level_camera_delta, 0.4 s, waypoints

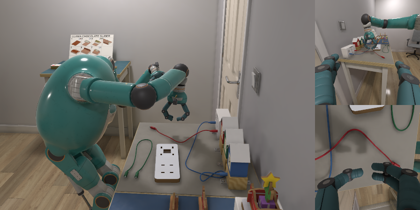R 70 557 1217, -11 99 -3, -98 -11 17, 16, tips 0 -17 129, 12 16 130, -12 16 130. L 19 476 1570, 22 7 -97, -97 13 -21, 126, tips 0 75 145, 12 -74 147, -12 -74 147. Base. Camera 623, -1 37 93, 100 2 0

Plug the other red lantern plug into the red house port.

R448510516507430483499t500500500i500500500m500500500 L500500500 B500500500
